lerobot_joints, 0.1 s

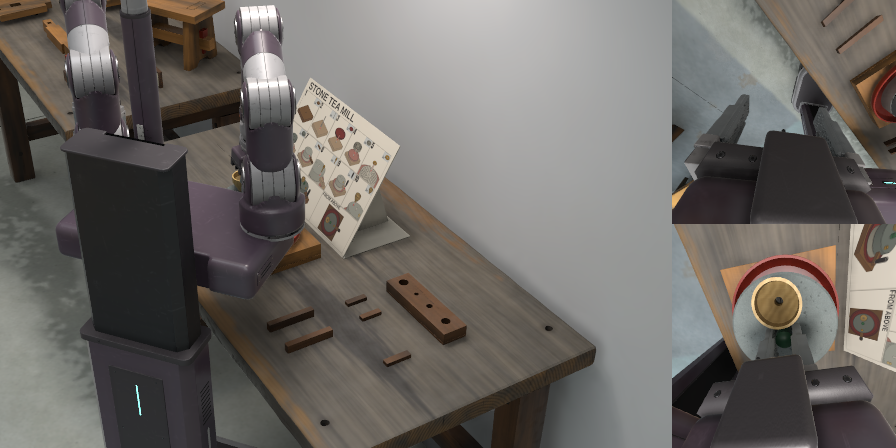R joints -30 1 45 112 17 12 -39, 323 -19 169, 12 14 -98, 79 -61 1, 23. L joints 35 -1 30 115 0 36 -35, 301 358 244, 0 0 -100, 0 -100 0, 94. Torso joints 761. Base. Camera -1483 -906 1395, 78 29 -55, 36 -93 0
{"right_j1.pos": -30.3, "right_j2.pos": 1.2, "right_j3.pos": 44.8, "right_j4.pos": 112.3, "right_j5.pos": 17.3, "right_j6.pos": 12.2, "right_j7.pos": -38.7, "right_grip.pos": 24, "left_j1.pos": 35.0, "left_j2.pos": -0.6, "left_j3.pos": 29.7, "left_j4.pos": 114.6, "left_j5.pos": -0.1, "left_j6.pos": 36.5, "left_j7.pos": -35.1, "left_grip.pos": 100, "t1.pos": 761.2, "forward.pos": 0.0, "left.pos": 0.0, "turn_left.pos": 0.0}

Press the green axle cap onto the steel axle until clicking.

{"right_j1.pos": -30.1, "right_j2.pos": 1.4, "right_j3.pos": 45.7, "right_j4.pos": 111.8, "right_j5.pos": 18.2, "right_j6.pos": 11.8, "right_j7.pos": -39.7, "right_grip.pos": 1, "left_j1.pos": 35.0, "left_j2.pos": -0.6, "left_j3.pos": 29.7, "left_j4.pos": 114.6, "left_j5.pos": -0.1, "left_j6.pos": 36.5, "left_j7.pos": -35.1, "left_grip.pos": 100, "t1.pos": 761.2, "forward.pos": 0.1, "left.pos": 0.0, "turn_left.pos": 0.0}
